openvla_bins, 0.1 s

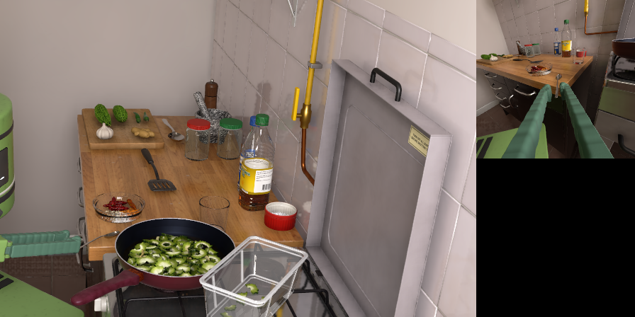R -415 202 1775, 63 4 78, 75 25 -62, 24. Camera 906, 9 -92 -37

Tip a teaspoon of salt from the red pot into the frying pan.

129 132 132 133 137 132 44
